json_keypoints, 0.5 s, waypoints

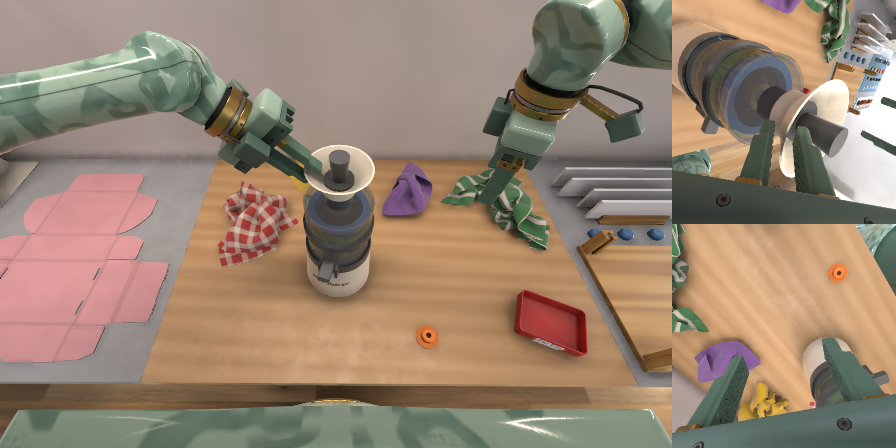R 429 -238 339, 0 0 -100, -89 45 0, 70. L 451 42 335, 1 -70 -72, 0 -72 70, 19. Base. Head 0 54. Camera 115 0 661, 58 0 -81, 0 -100 0
{"right": {"points": [428.6, -238.0, 459.2, 469.1, -258.2, 339.3, 388.9, -217.4, 339.1]}, "left": {"points": [450.3, 126.2, 421.1, 451.2, 28.5, 348.9, 451.3, 56.4, 321.6]}, "base": [0.0, 0.0, 0.000], "head": [-0.002, 0.950]}

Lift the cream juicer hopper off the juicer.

{"right": {"points": [429.1, -238.1, 459.7, 469.7, -258.2, 339.9, 389.4, -217.6, 339.6]}, "left": {"points": [449.8, 126.2, 421.6, 450.8, 35.2, 342.7, 450.8, 49.5, 328.8]}, "base": [0.1, 0.2, 0.000]}
